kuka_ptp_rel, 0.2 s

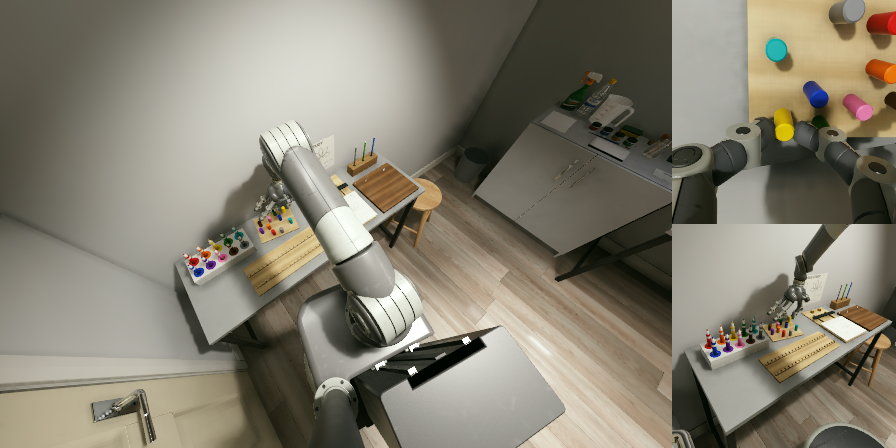R joints -11 65 -7 75 6 48 -113, 706 106 815, 0 10 -99, -7 99 10, 12, tips 0 -19 175, 30 115 165, 0 17 177, -30 119 162. Torso joints 849. Base. Camera 4 129 1704, 48 -21 -85, -40 -92 0

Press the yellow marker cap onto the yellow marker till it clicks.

PTP_REL {A1 -1.49, A2 -4.15, A3 -0.27, A4 2.32, A5 -1.19, A6 2.01, A7 1.18}
GRIP(0.0)
SET_index({index_x 0.0, index_y -4.5, index_z 4.3})
SET_ring({ring_x 0.0, ring_y -6.2, ring_z 4.6})
